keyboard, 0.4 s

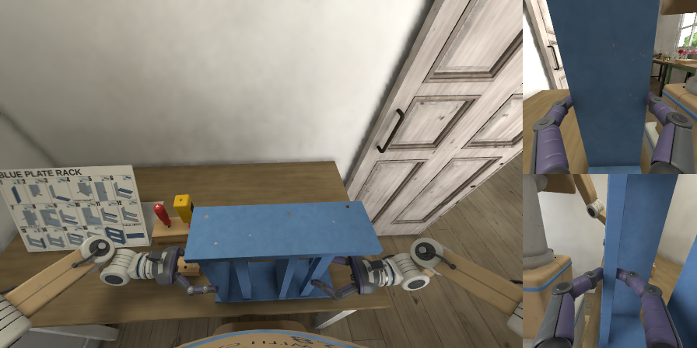R 134 561 159, -100 -1 -5, -5 -3 100, 11, tips 0 -14 145, 0 13 146. L -120 559 189, 100 1 4, 4 1 -100, 103, tips 0 60 146, 0 -60 147. Base. Camera 743, 0 75 66, 100 0 0

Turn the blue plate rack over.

R> f2 x10 thumb 0 -8 6 index 0 9 11 L> f3 x15 thumb 0 10 3 index 0 -15 6
